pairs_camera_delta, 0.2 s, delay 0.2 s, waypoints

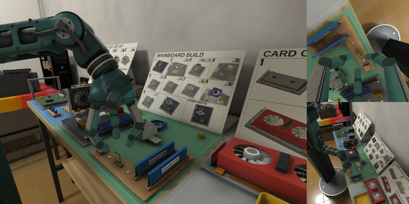R -84 88 371, 2 95 30, -97 -5 24, 42, tips 0 -29 152, 26 15 153, -25 15 153. Base. Camera 1060, -2 -96 -29

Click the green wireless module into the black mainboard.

position x=+2 y=+26 z=+5 rotation rx=-0.5 ry=+0.2 rz=+0.0 grip=-11 thumb thumb_x=+0 thumb_y=+5 thumb_z=+0 index index_x=-5 index_y=-3 index_z=+0 middle middle_x=+5 middle_y=-3 middle_z=+0 | base forward=+0 left=+0 turn_left=+0.0
